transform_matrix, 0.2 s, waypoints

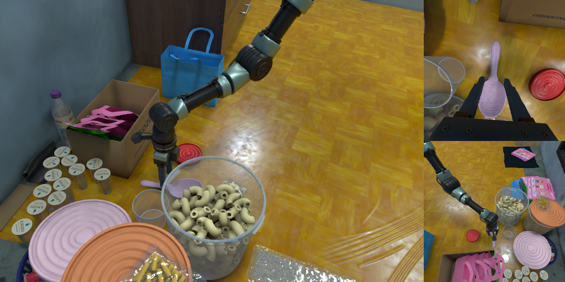R 496 59 58, 0 0 -100, -61 -79 0, 44. Camera 656 654 800, -33 -65 -69, -91 40 7
matrix: 0.791 -0.612 0.001 0.496 -0.612 -0.791 0.003 0.059 -0.002 -0.003 -1.000 0.058; gripper: 0.044

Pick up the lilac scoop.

matrix: 0.796 -0.605 0.001 0.500 -0.605 -0.796 0.003 0.058 -0.001 -0.003 -1.000 0.054; gripper: 0.033
